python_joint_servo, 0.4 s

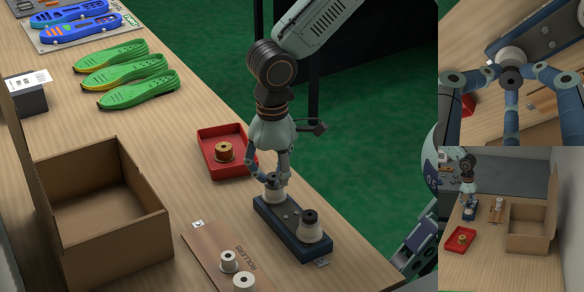R joints 6 19 102 1 50 -33, 461 -50 92, -1 0 -100, 90 44 0, 24, tips 0 -20 146, 17 10 146, -17 11 146. Torso joints 234. Camera 953 822 876, -33 -75 -57, -90 44 -7
arm.servo_j([0.106, 0.328, 1.782, 0.023, 0.870, -0.577])
arm.gripper.move(0.024)
arm.move_thumb(0.000, -0.020, 0.146)
arm.move_index(0.017, 0.010, 0.146)
arm.move_middle(-0.017, 0.011, 0.146)
torso.move(0.234)

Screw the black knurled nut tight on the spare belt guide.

arm.servo_j([0.108, 0.326, 1.786, 0.028, 0.867, 0.265])
arm.gripper.move(0.009)
arm.move_thumb(0.000, -0.010, 0.142)
arm.move_index(0.005, 0.003, 0.140)
arm.move_middle(-0.004, 0.001, 0.139)
